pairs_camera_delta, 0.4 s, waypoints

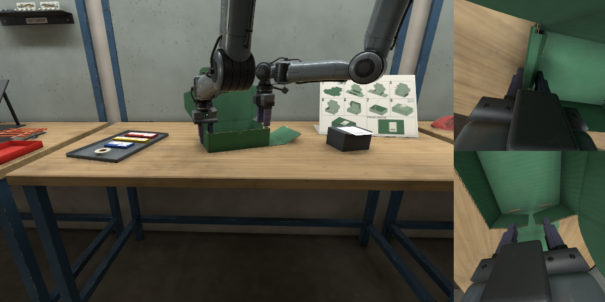R 159 -129 1037, 1 94 35, -29 -33 90, 56. L -87 -49 994, 2 94 35, 96 -12 26, 28. Base. Camera 323, -2 -94 -34

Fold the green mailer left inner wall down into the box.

R: position x=+0 y=+3 z=-1 grip=-1 | L: position x=-1 y=+6 z=+0 rotation rx=-0.3 ry=-0.5 rz=+0.4 grip=-14 | base forward=+1 left=+0 turn_left=+0.0
